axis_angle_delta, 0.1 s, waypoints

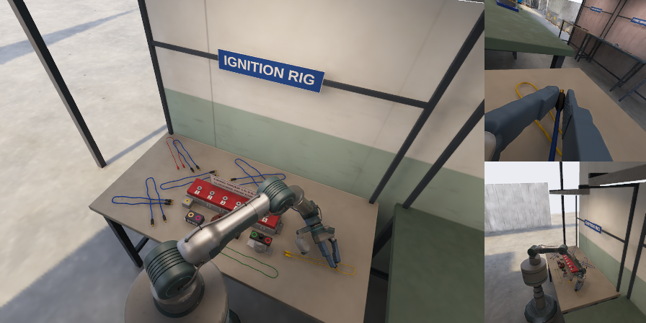R 237 -603 57, -83 -42 -38, -48 87 9, 12. Base. Camera -274 -226 1179, 70 4 -71, 7 -100 2

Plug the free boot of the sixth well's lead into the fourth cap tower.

position: 0.0 0.0 1.1; rotation: -0.91 0.08 0.41 0.3; gripper: 0.0
